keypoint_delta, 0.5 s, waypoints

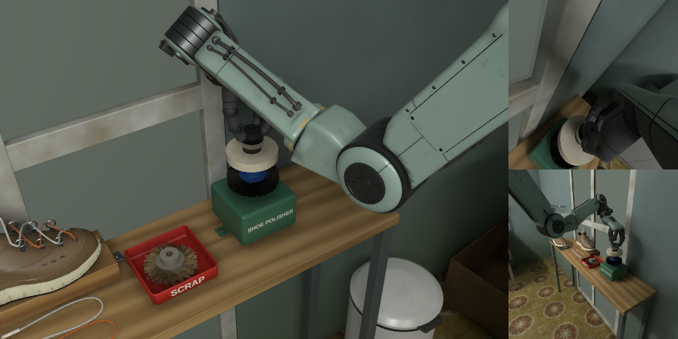R -16 603 909, 0 100 1, 75 0 66, 27, tips 20 32 148, 31 77 150, 8 78 150, -13 51 67. Camera 827, -1 61 79, 100 2 0

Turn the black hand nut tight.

R500500499504500491495499511t499498500i500501500m500502500r500499501
